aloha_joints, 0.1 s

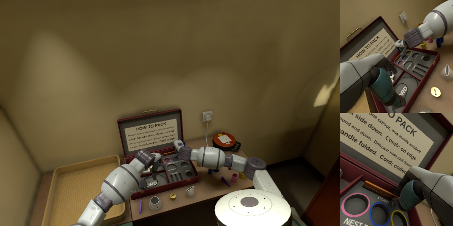R joints 112 22 -81 85 20 -71 75, 982 17 68, 39 -4 -92, 92 -7 39, 0, tips 22 43 153, 25 68 156, 9 56 78. L joints 138 66 -86 119 82 -68 31, 704 235 227, 0 1 -100, -90 43 1, 84, tips 22 -7 154, 29 -111 155, 6 -113 155. Torso joints 274. Base. Camera -149 355 1249, 80 -21 -57, -27 -96 -3
[2.403, 1.144, -1.509, 2.069, 1.436, -1.185, 0.536, 0.71, 0.022, -0.007, 0.154, 0.029, -0.111, 0.155, 0.006, -0.113, 0.155, 1.961, 0.385, -1.409, 1.479, 0.341, -1.238, 1.309, 0.00, 0.022, 0.043, 0.153, 0.025, 0.068, 0.156, 0.009, 0.056, 0.078, 0.274, 0.000, 0.000, 0.000]

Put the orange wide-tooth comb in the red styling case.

[2.404, 1.143, -1.510, 2.070, 1.435, -1.186, 0.537, 0.65, 0.022, -0.009, 0.154, 0.029, -0.108, 0.155, 0.006, -0.108, 0.155, 1.961, 0.385, -1.409, 1.479, 0.341, -1.238, 1.310, 0.07, 0.022, 0.036, 0.153, 0.023, 0.078, 0.155, 0.009, 0.055, 0.085, 0.274, 0.000, 0.000, 0.000]
